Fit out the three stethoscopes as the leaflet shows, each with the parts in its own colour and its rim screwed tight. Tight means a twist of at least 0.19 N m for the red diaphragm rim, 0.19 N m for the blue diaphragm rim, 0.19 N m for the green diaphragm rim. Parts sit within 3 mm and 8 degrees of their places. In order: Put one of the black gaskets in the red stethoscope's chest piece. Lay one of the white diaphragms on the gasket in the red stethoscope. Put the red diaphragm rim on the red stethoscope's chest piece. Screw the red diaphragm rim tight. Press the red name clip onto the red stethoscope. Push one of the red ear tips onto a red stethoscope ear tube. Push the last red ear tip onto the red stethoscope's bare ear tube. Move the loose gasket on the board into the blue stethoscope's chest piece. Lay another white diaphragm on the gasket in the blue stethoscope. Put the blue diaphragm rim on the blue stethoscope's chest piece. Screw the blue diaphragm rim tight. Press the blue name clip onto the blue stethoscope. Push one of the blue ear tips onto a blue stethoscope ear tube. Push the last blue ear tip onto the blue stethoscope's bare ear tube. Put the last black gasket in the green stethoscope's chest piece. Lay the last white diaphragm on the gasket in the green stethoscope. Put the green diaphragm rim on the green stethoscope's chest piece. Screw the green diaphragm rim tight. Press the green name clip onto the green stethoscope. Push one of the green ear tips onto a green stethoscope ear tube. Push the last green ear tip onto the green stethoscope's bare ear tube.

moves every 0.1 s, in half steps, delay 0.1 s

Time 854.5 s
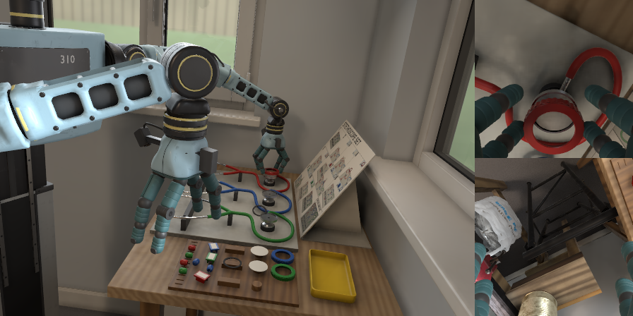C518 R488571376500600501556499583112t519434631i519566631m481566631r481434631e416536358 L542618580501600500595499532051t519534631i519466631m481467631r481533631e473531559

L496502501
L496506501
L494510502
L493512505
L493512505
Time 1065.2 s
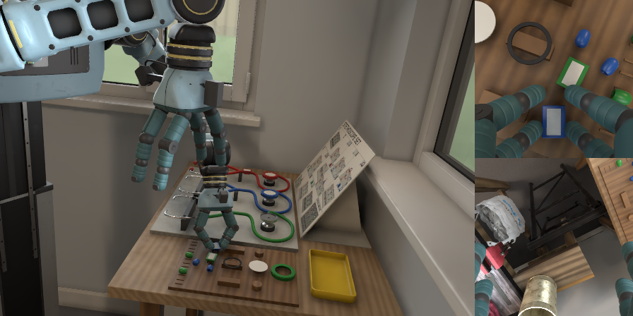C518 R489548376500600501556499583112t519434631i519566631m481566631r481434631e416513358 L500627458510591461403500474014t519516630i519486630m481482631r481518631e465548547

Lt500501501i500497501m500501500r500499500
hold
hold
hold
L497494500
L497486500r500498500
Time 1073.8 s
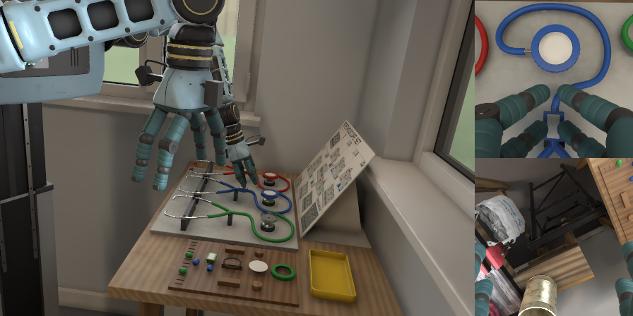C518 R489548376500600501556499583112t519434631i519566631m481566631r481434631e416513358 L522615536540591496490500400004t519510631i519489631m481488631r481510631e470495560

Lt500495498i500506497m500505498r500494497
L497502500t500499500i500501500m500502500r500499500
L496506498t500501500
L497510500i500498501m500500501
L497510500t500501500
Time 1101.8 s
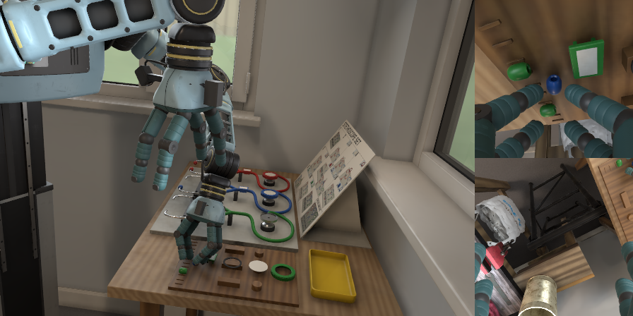C518 R489548376500600501556499583112t519434631i519566631m481566631r481434631e416513358 L489626440481588457590499457017t519517631i519483631m481483631r481518631e485540531

hold
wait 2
L497502500t500498499i500502499m500503499r500497499
Lt500497499i500503499m500504499r500496499
hold
L497502500
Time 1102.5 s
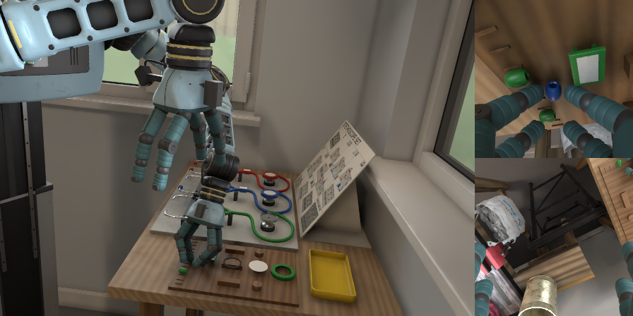C518 R488548376500600501556499583112t519434631i519566631m481566631r481434631e416513358 L489628441481588457590499457015t519516631i519484630m481485631r481516631e485541530

hold
hold
Li500501500
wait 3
L496500501r500499500
L496498501
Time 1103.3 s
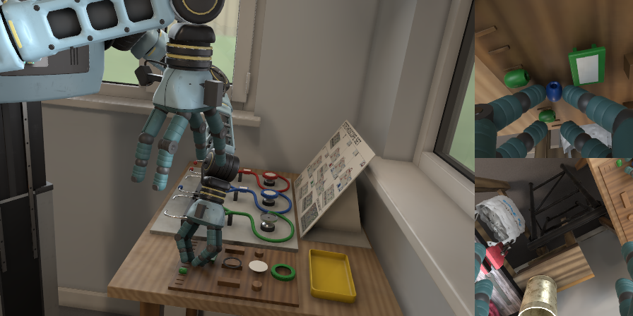C518 R488548376500600501556499583112t519434631i519566631m481566631r481434631e416513358 L489628441481588457590499457013t518515630i519486630m481487630r481514630e485541530

hold
L497496500t500499500i500501500m500501500
L497492500
L497488500t500499500
L497486500
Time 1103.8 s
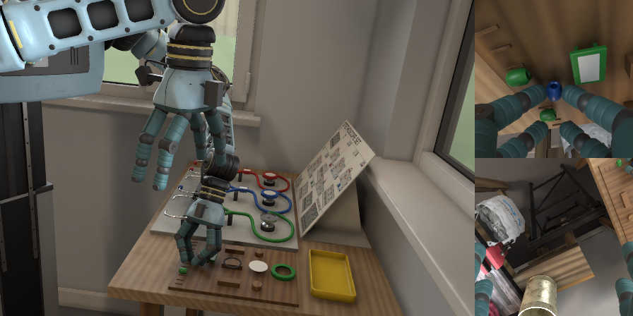C518 R489548376500600501556499583112t519434631i519566631m481566631r481434631e416513358 L489627441481588457590499457012t518514630i519486630m481487630r481513630e485541531

Lt500499500m500501500r500499500
Li500502500
hold
Lt500498500
L497498500m500501500
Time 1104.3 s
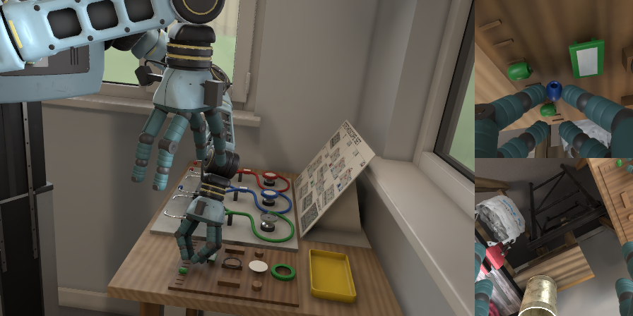C518 R489548376500600501556499583112t519434631i519566631m481566631r481434631e416513358 L489626441481588457590499457011t518514631i519487631m481488630r481512630e485540531

Lr500499500
L497494500i500503500
L497478502t500498499i500503499
L495458511m500501500r500499500
L495444538500496500500i500503499
L495438569500492500500
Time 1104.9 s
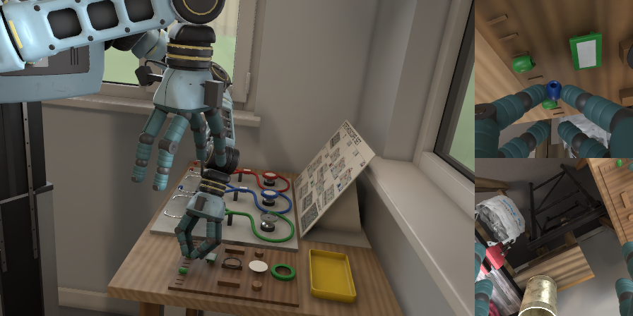C518 R489548376500600501556499583112t519434631i519566631m481566631r481434631e416513358 L489622441481588457591499457010t518513631i519487631m481489630r481511630e485539532

L496440598500488500500t500498500
L494444617500486500500
L491452623500486500500
L487458624501486502500
L481470626500486503500i500502499
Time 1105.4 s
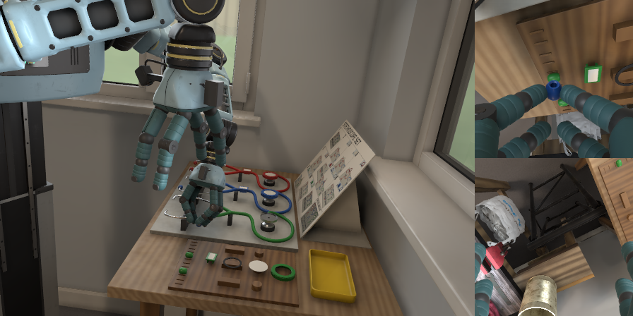C518 R489548377500600501556499583112t519434631i519566631m481566631r481434631e416513358 L488612461485588455594498465010t518513631i519487631m481490630r481511630e480525549

L475480628500484503500t500499499m500499500r500501500
L471488630500484500500
L468492632500484500500t500499500i500502500
L469494629500484500500i500502499
L469496629501484502500t500498500i500503499m500501500r500499500e443422527
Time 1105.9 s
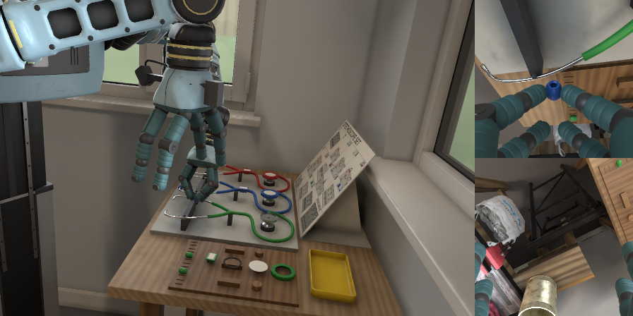C518 R489548376500600501556499583112t519434631i519566631m481566631r481434631e416513358 L484608486489588454597499475010t518513631i519487631m481489630r481512630e470506562

L466496629501486502500
L466498629502486499500
L463502628502488499500m500499500
L460506628500490500500t500499499i500502499r500501500
L459508626500492500500i500501500
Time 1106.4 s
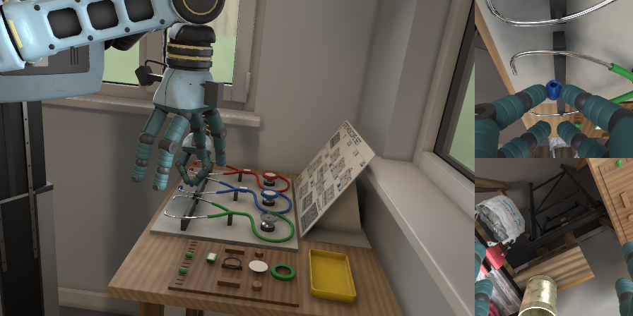C518 R489548376500600501556499583112t519434631i519566631m481566631r481434631e416513358 L478608512494588453599499485010t518512631i519487631m481490630r481511630e458492567

L459510626500492500500t500499500
L461518622500494500500
L464526613500494500500t500498500i500504499m500501500r500499500e438522516
L470536587i500503499
L478542559
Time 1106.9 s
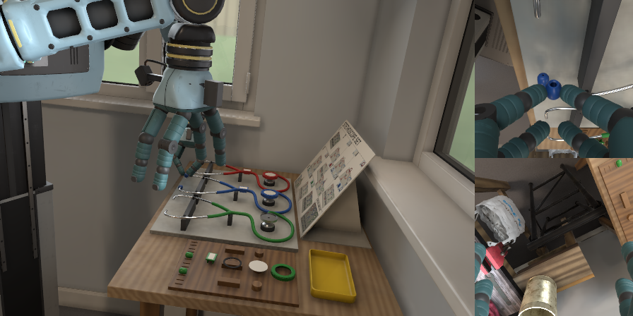C518 R488548376500600501556499583112t519434631i519566631m481566631r481434631e416513358 L472611536496588453599499490009t518512631i519487631m481489630r481511630e443491571

L486534532t500499499
Lr500501500
Li500502499m500499500
Lt500499500
Li500501500
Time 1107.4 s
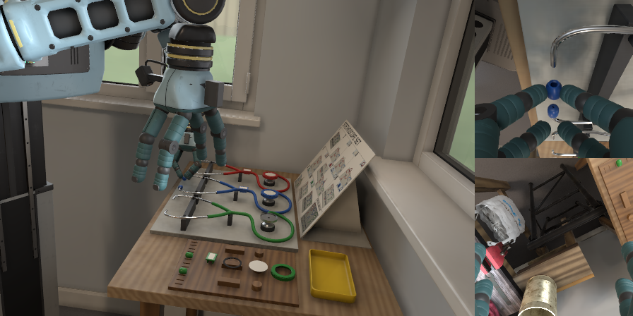C518 R489548376500600501556499583112t519434631i519566631m481566631r481434631e416513358 L470617541496588453600499490010t518513631i519487631m481489630r481511630e441496572

Li500502500
hold
L497504500
L498508501
L498510504i500501499
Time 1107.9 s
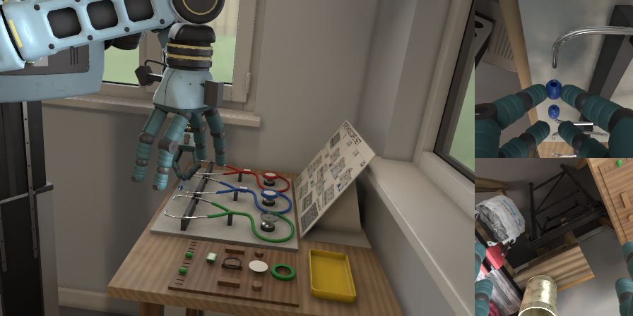C518 R489548376500600501556499583112t519434631i519566631m481566631r481434631e416513358 L470617542496588453600499490010t518513631i519487631m481489630r481512630e441496572

L499510506
L497508507
L497506507
L499502506
hold
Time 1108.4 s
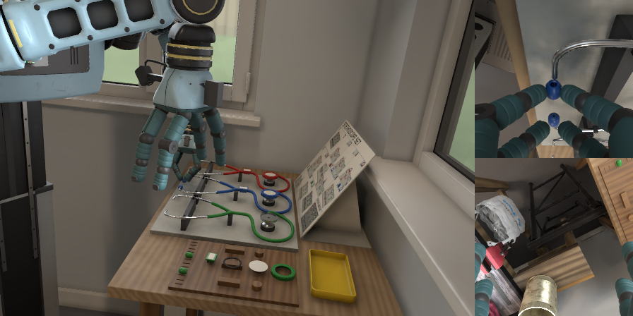C518 R489548377500600501556499583112t519434631i519566631m481566631r481434631e416513358 L470619543496588453600499490010t518513631i519486631m481489630r481512630e442498572

hold
hold
L497500502
L498502504
L499500506
L500500507
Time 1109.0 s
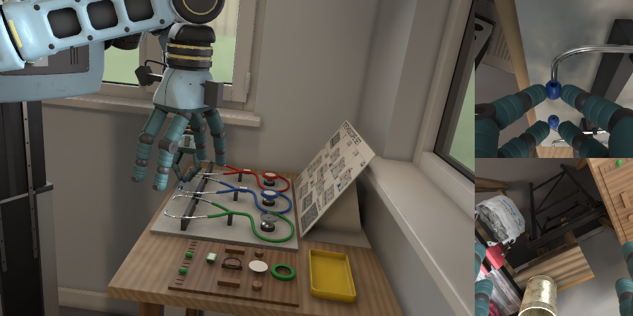C518 R489548376500600501556499583112t519434631i519566631m481566631r481434631e416513358 L470619543496588453600499490010t518512631i519486631m481489630r481512630e442498572

L499498508
hold
L498498504
hold
Li500501500
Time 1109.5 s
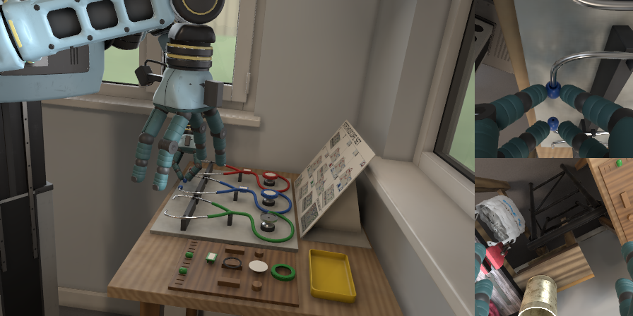C518 R488548376500600501556499583112t519434631i519566631m481566631r481434631e416513358 L470619545496588453600499490010t518512631i519487631m481489630r481512630e441499572

L498500501
hold
hold
L497498500
L497496500
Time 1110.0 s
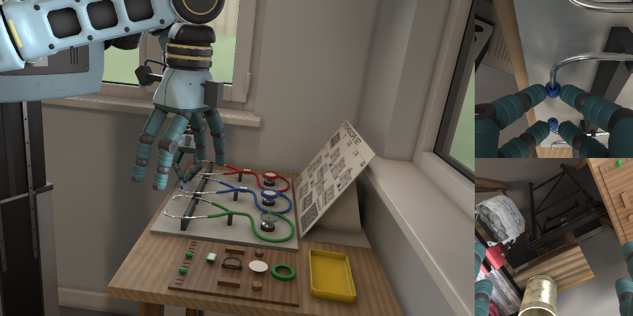C518 R489548376500600501556499583112t519434631i519566631m481566631r481434631e416513358 L470619545496588453600499490010t518512631i519486631m481489630r481512630e441499572

hold
L496494501
hold
Lt500501500m500499501
L497498500
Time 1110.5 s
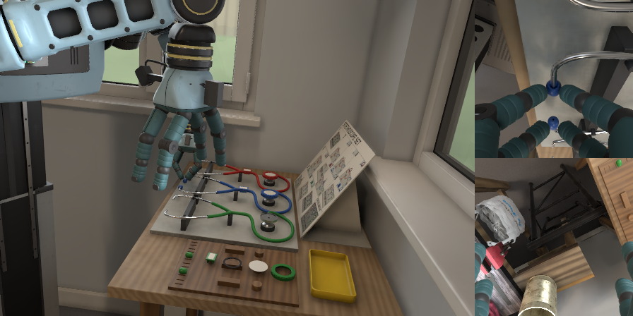C518 R489548377500600501556499583112t519434631i519566631m481566631r481434631e416513358 L470619545496588453600499490009t518512631i519487631m481489630r481512630e441498572

Lm500498501r500501501
hold
hold
Lt500504500i500496500m500496500r500504500
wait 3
L499500498
L497504495
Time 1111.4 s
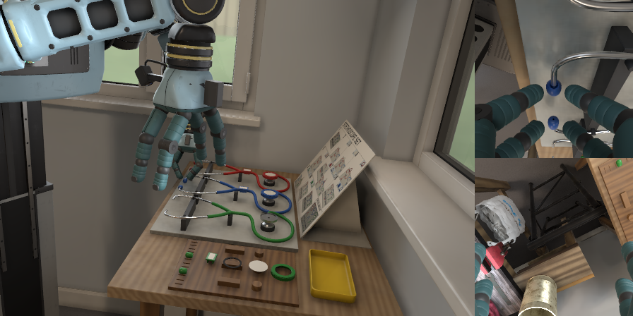C518 R489548376500600501556499583112t519434631i519566631m481566631r481434631e416513358 L470619545496588453600499490017t518517631i519483631m481484631r481516631e441498572

L497508492
L498510490
L498510490
hold
hold
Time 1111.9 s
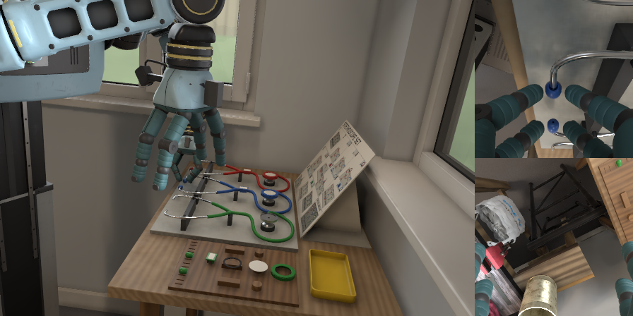C518 R489548376500600501556499583112t519434631i519566631m481566631r481434631e416513358 L470620543496588453600499490018t518517631i519483631m481483631r481516631e442499572

hold
hold
L497502500
L494504499
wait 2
L497500500
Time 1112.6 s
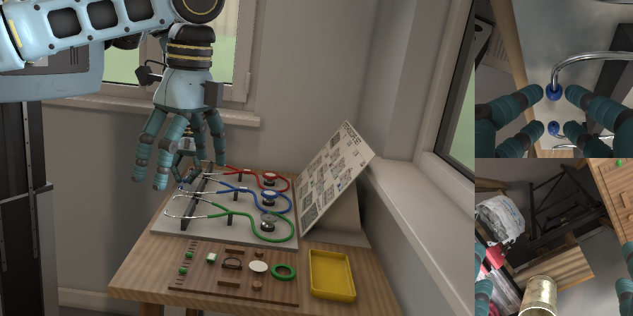C518 R489548376500600501556499583112t519434631i519566631m481566631r481434631e416513358 L470621543496588453600499490018t518517631i519483631m481483631r481516631e443500572

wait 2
Lt500498499i500503499m500503499r500497499
Lt500496498i500505498m500506498r500495498
Lt500498499i500502499m500503499r500498499
Lt500498500i500503499m500504499r500497499
hold
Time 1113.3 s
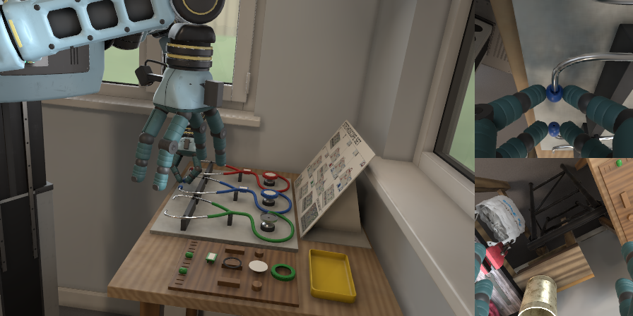C518 R489548376500600501556499583112t519434631i519566631m481566631r481434631e416513358 L470621543496588453600499490013t518515630i519486630m481487630r481513630e443500572

hold
Lt500498500i500503500r500498500
Lm500501500
Lt500498499m500501500
Lt500497499i500504499m500502500r500499500
